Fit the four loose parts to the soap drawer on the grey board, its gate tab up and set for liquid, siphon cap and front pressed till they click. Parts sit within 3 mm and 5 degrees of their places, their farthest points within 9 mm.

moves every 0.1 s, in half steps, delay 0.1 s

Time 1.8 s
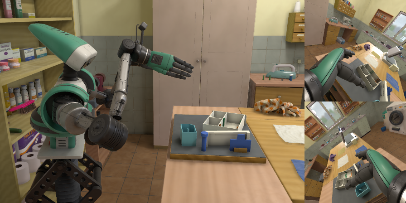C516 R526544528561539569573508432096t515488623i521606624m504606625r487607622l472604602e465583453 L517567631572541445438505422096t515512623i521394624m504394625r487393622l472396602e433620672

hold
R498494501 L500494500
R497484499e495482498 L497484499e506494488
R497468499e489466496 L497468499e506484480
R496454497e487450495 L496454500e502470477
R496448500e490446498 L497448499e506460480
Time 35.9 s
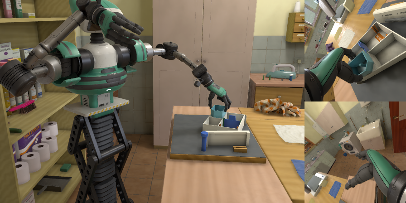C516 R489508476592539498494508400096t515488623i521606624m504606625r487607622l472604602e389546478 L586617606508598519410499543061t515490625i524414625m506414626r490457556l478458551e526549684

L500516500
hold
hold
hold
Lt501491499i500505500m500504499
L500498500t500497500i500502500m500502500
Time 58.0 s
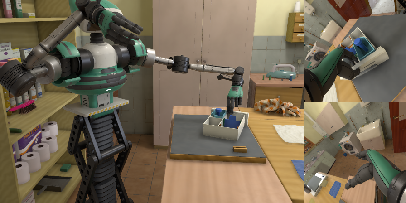C516 R489508476592539498494508400096t515488623i521606624m504606625r487607622l472604602e389546478 L607622615501600493544506590015t515469624i524440625m506440625r490457556l478459551e541565654

Lt501490497i499505498m500505498
L500500500t500497499i500502499m500502499
L500494500t500501500i500499500m500499500
L500492500t500501500i500498500
L500490500t500501500i500498500m500498500
Lt500502500i500498500m500498500
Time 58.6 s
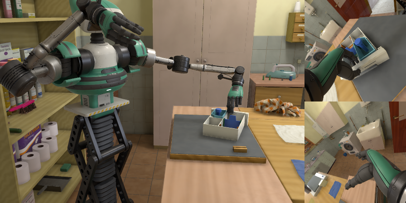C516 R489508476592539498494508400096t515488623i521606624m504606625r487607622l472604602e389546478 L607621615501600493544506589019t515472624i524438625m506438625r490457556l478459551e541565655

Lt500505500i500493500m500493500r500501501l500501501
Lt500505500i500492500m500492500r500503503l501502503
Lr500502506l500502505
hold
L500498500r500500503
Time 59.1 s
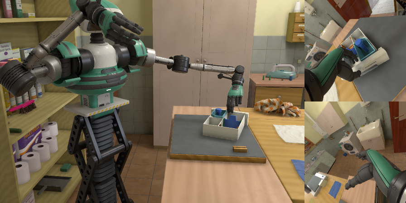C516 R489508476592539498494508400096t515488623i521606624m504606625r487607622l472604602e389546478 L607621615501600493544506589032t515477624i524430625m507430625r490460561l478461555e541565655

L498486501r500500502l501500502
L498470501t500503500i500497500m500497500r500500502
L500448500t500509500i500491500m500491500r500500502l501500502
L496430502t500514500i500487500m500486500r500500502e499472521
L479418508497500495500r500500502l500500502e485466561
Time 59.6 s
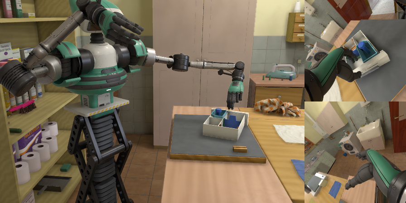C516 R489508476592539498494508400096t515488623i521606624m504606625r487607622l472604602e389546478 L607611615501600493544506589048t515484624i524422625m507422625r490460564l479461558e541561658

L458416518496500491500r500500502
L431426527495500485500
L415438530494500483500
L407448529492500484500
L415454525492502484500
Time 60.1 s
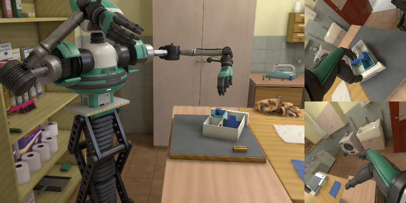C516 R489508477592539498494507400096t515488623i521606624m504606625r487607622l472604602e389545478 L590594621514598490545503589061t515491624i524416625m507415625r490460566l478461559e525545685

L434466520494500487500e429432556
L455476513497500493500e451458532
L478488506496500497500
hold
hold
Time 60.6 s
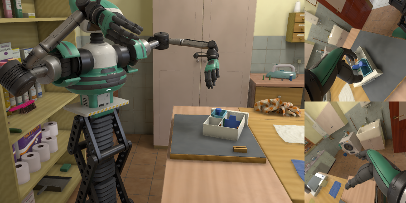C516 R489508476592539498494508400096t515488623i521606624m504606625r487607622l472604602e389545478 L580588623521597486545503589061t515491624i524416625m507415625r490460566l478461559e514534693

hold
hold
hold
hold
hold
hold
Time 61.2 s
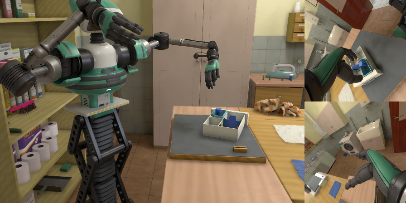C516 R489508476592539498494508400096t515488623i521606624m504606625r487607622l472604602e389545478 L580588624520597486545503589061t515491624i524416625m507415625r490460566l478461559e514534693

hold
hold
hold
hold
hold
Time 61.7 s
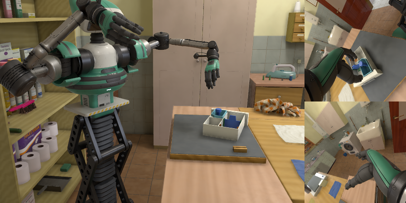C516 R489508476592539498494508400096t515488623i521606624m504606625r487607622l472604602e389545478 L580588624520597486545503589061t515491624i524416625m507415625r490460566l478461559e514534693

hold
hold
hold
hold
hold
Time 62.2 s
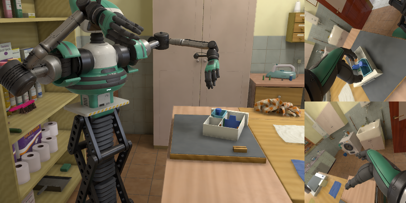C516 R489508476592539498494508400096t515488623i521606624m504606625r487607622l472604602e389545478 L580588624520597486545503589061t515491624i524416625m507415625r490460566l478461559e514534693

done
